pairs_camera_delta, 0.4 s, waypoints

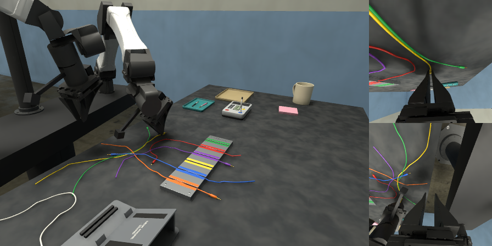R -290 -16 651, 11 74 66, -91 -19 37, 21. L -82 31 791, 43 52 74, -71 -31 63, 5. Camera 361, 2 -92 -40

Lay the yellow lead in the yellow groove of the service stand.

R: position x=+112 y=-13 z=+63 rotation rx=+4.8 ry=+1.1 rz=-1.6 | L: position x=+48 y=-74 z=+106 rotation rx=-1.2 ry=-5.1 rz=-2.3 grip=-2
